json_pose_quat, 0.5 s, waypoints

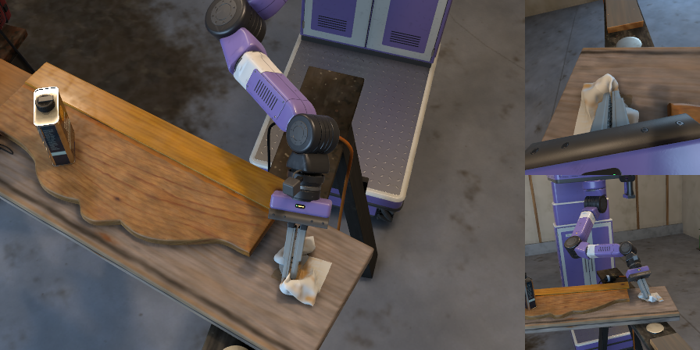R 1013 53 816, 73 7 -67, 10 -99 0, 3. Camera 1563 176 1959, -54 -17 -83, -30 95 0
{"arm": {"position": [1.013, 0.053, 0.816], "rotation": [0.019, -0.914, -0.047, -0.403], "gripper": 0.003}}

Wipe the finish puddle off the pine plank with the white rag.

{"arm": {"position": [0.998, 0.043, 0.813], "rotation": [0.018, -0.913, -0.048, -0.404], "gripper": 0.005}}
